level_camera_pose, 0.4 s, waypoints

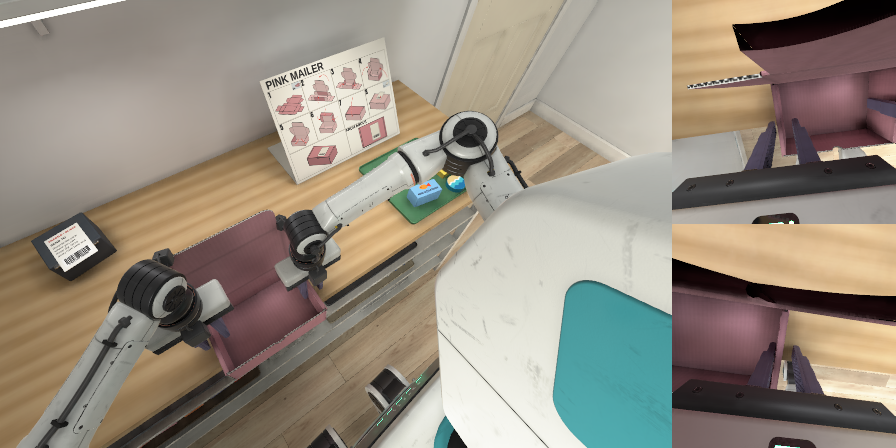R -38 716 281, 0 100 0, 82 0 57, 30. L -222 647 150, 0 100 0, 82 0 58, 30. Base. Camera 744, 2 84 54, 100 -3 0
R490679320500600500582500557030 L445662287500600500582500558030 B500500500

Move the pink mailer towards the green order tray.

L445679287500600500582500558030
